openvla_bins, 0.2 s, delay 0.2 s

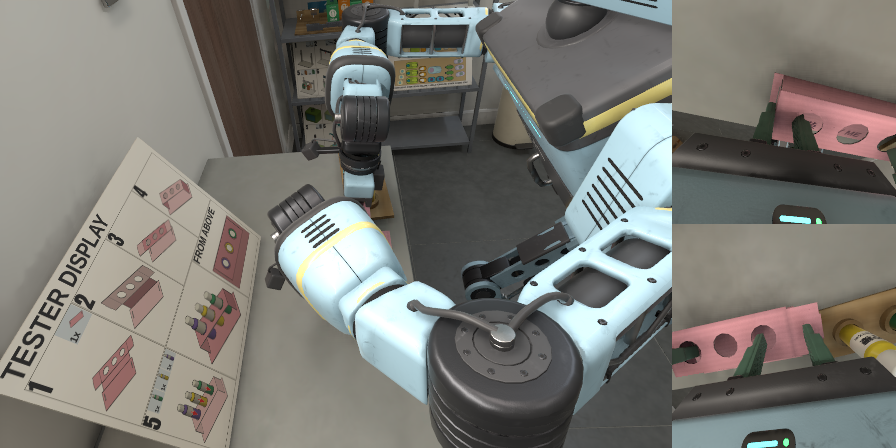R 32 -16 758, -6 70 71, -1 -71 70, 51. L 37 131 652, 39 66 64, -1 -69 72, 24. Base. Camera 594, -9 -71 -70

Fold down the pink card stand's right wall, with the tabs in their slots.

128 134 133 128 128 128 50 128 128 128 128 128 128 48 128 128 128
